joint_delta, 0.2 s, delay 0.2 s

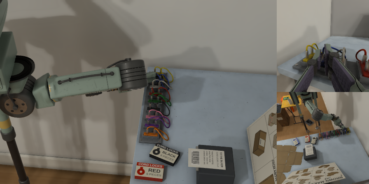R joints 4 101 -130 128 -2 -112 -49, 687 287 45, 98 17 2, 17 -99 -1, 7. Torso joints 604. Base. Camera 507 -970 1015, 8 76 -64, 100 -10 0

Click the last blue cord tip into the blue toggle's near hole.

R508505510511514508496513 B500500500
